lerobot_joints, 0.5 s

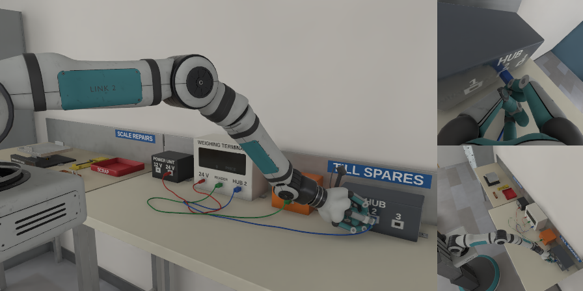R joints 26 79 58 -117 34 -103, 763 -490 46, 45 -79 -43, -86 -25 -45, 21, tips 0 31 92, -8 1 129, 9 6 145, -9 11 147, 17 7 110. Torso joints 776. Base. Camera -170 -515 438, 87 45 -21, 46 -89 0
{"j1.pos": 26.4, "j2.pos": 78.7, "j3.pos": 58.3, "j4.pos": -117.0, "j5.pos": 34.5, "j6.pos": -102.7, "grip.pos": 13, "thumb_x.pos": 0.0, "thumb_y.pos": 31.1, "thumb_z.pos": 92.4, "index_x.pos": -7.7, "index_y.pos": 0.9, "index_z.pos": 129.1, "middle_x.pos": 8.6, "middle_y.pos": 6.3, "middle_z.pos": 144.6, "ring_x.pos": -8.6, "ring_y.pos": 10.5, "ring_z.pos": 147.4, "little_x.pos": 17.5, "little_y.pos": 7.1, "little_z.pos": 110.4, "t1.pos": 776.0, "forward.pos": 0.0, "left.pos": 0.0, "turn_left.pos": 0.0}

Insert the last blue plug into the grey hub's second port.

{"j1.pos": 26.9, "j2.pos": 77.8, "j3.pos": 60.2, "j4.pos": -119.5, "j5.pos": 34.4, "j6.pos": -100.3, "grip.pos": 2, "thumb_x.pos": 0.0, "thumb_y.pos": 28.4, "thumb_z.pos": 100.7, "index_x.pos": -18.7, "index_y.pos": 6.0, "index_z.pos": 113.8, "middle_x.pos": 0.6, "middle_y.pos": 4.7, "middle_z.pos": 141.5, "ring_x.pos": -1.1, "ring_y.pos": 1.5, "ring_z.pos": 140.7, "little_x.pos": 18.5, "little_y.pos": 6.1, "little_z.pos": 109.5, "t1.pos": 776.0, "forward.pos": 0.2, "left.pos": 0.0, "turn_left.pos": 0.0}
